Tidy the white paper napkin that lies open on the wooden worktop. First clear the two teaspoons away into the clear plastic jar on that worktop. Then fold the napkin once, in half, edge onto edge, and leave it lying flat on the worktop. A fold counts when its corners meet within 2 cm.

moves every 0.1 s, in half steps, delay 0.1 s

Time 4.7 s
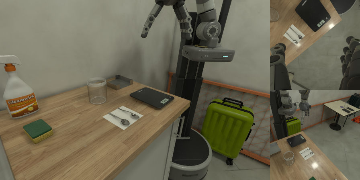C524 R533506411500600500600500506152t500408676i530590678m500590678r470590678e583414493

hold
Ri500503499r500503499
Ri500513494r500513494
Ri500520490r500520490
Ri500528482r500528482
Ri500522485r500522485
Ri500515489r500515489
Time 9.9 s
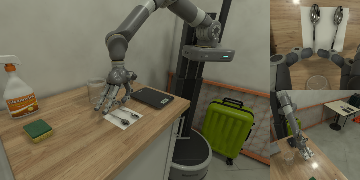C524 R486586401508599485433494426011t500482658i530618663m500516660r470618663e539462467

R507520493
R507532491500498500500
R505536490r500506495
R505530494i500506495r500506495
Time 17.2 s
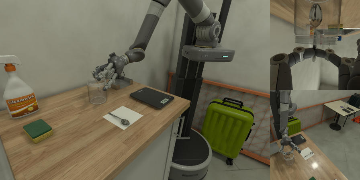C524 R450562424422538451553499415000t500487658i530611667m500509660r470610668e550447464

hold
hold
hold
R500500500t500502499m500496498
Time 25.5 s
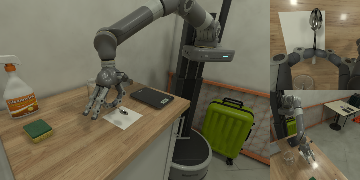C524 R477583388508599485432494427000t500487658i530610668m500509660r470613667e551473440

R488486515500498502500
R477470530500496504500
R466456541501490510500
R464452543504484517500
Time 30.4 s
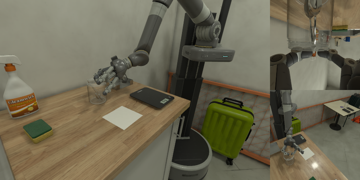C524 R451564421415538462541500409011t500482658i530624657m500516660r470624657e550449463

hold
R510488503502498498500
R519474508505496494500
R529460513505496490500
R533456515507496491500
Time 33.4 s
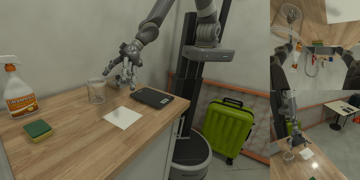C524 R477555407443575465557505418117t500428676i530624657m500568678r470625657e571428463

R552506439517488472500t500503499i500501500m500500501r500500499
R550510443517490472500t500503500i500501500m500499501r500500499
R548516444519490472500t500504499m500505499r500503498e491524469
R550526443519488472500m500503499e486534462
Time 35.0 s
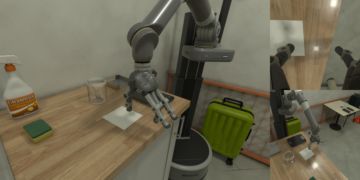C524 R510579372504600497577495437111t500432676i530625657m500566678r470625657e561458439

R498530500
R500540500500498500500
R500538500500496500500
R500530500
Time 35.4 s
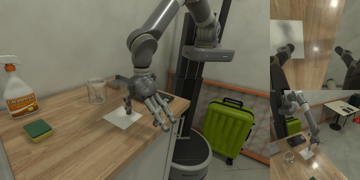C524 R509585372504600497578495438111t500432676i530625657m500566678r470625657e560461438

R500520500
R500512502
hold
R500500500
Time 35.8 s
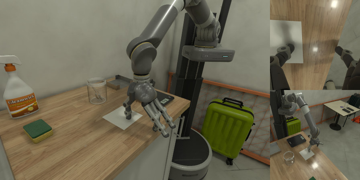C524 R509590372504600497579495439111t500432676i530625657m500566678r470625657e559465437

hold
R502500498
R513500487
R526500476
R537500468
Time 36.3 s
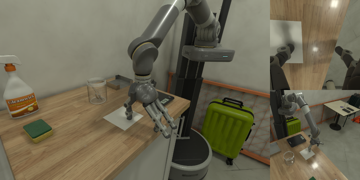C524 R511590371504600497579495439112t500431676i530625657m500566678r470625657e559465436

R542500464t500500501
R540500462
R540500462
R542502462
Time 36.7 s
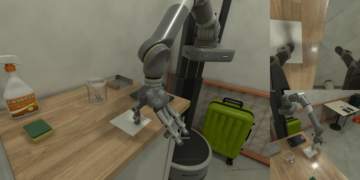C524 R520590363504600497579495439112t500431676i530625657m500566678r470625657e564465432

R544502462t500501500
R542500464
R537500468
R529502473
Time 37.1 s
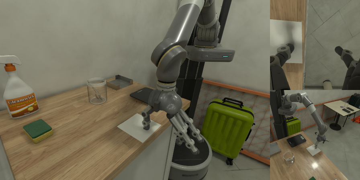C524 R529590354504600497579495439112t500431676i530625657m500566678r470625657e569466427

R522502480
R513500489
hold
hold
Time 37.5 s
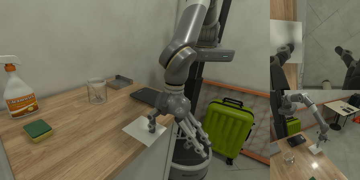C524 R534590351504600497579495439112t500431676i530625657m500566678r470625657e572467425

hold
R500494498504504504500t500505500m500496500
R500490498509508511500t500512500m500488500
R500492500514506519500m500488500
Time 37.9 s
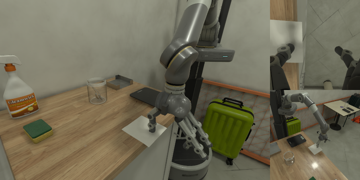C524 R533589351501600499578498437108t500433676i530625657m500565678r470625657e573467424

R500498502518502526500t500509500m500488500
R498502504519498530500t500505500m500488500
R495506506519496530500t500504500m500488500
R495506506519496530500t500506500m500488500
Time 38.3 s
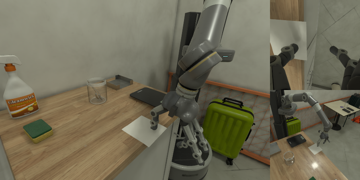C524 R532589352482598512575521438084t500442676i530625657m500549678r470625657e584468418

R493508505521496532500t500508500m500488500
R494508503521498532500t500510500m500488500
R495510506521498530500t500511500m500490500
R493510505521496530500t500512500m500495500
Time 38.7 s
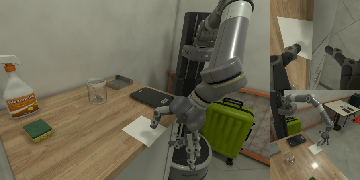C524 R530590353460588525569547444061t500451676i530625657m500535678r470625657e596476411

R493510507521496532500t500512500m500497500
R495510506519496532500t500512500
R495510506519496530500t500502499i500499501m500494499r500499501
R491510507521496530500t500503499i500500499m500499500r500499500
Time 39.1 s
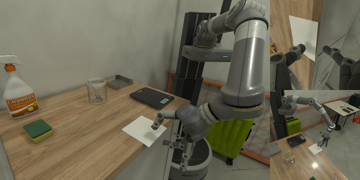C524 R529592355440572535556569455044t500463676i530625657m500531678r470625657e606488406

R491510507521496530500t500503499i500499500m500497499
R493510507519496530500t500508499i500496503m500493498r500497502
R493510507516498526500t500501500i500501500m500499500r500501499
R495508506512498519500t500503499i500500501m500496499r500499501
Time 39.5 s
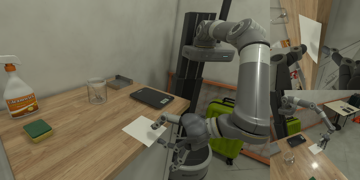C524 R526593356425551543540586467035t500467675i530622658m500526677r470623658e612505404

R496506504511498515500t500499501i500502498m500505502r500502499
Rm500505501
Ri500501499
Ri500505496
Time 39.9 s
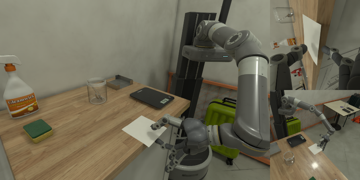C524 R526594357421542545532591472039t500467676i530621660m500529678r470625657e613516405

Ri500505496
Rt500505500i500503497m500496500
Rt500506500m500495500
hold
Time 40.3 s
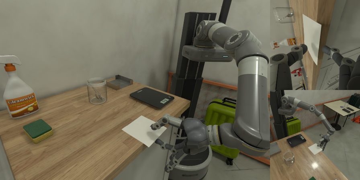C524 R526594357421542545532591472037t500468676i530624658m500529678r470625657e613516405

Rt500506500m500495500
Rt500506500m500495500
Rt500506500m500495500
Rt500506500m500495500
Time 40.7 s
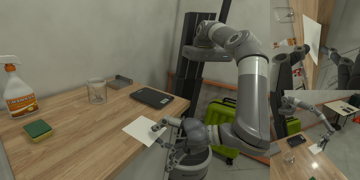C524 R526594357421542545532590472024t500475676i530622659m500523678r470625657e613516405

Rt500505500m500495500
Rt500505500m500495500
Rt500505500m500495500
Rt500505500m500495500
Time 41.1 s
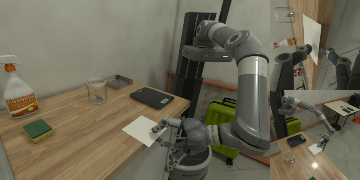C524 R526594357421542545532590472013t500481676i530622659m500517678r470625657e613516405

Rt500505500m500495500
Rt500505500m500495500
Rt500505500m500495500
Rt500505500m500495500
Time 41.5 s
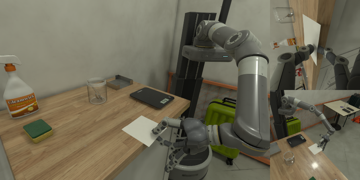C524 R526594357421542545532590472002t500486676i530622659m500512678r470625657e613516405

Rt500505500m500495500
Rt500506500m500494500
Rt500502499m500497499
Rt500507497i500502498m500491496r500499501
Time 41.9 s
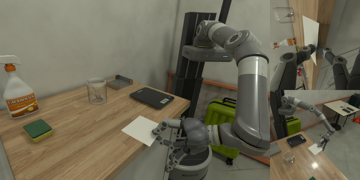C524 R526594357421542545532590472000t500489677i530622659m500511680r470625657e613516405

Rt500511495i500498502m500484493r500495504
Rt500513494i500494505m500481491r500491508
Ri500492507
Ri500491507r500492506
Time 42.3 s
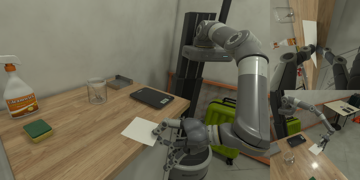C524 R526594357421542545532590472000t500489677i530618663m500510679r470619662e613516405

Ri500493505r500492506
Ri500495503r500492506
Ri500497502r500492505
Ri500496502r500495503
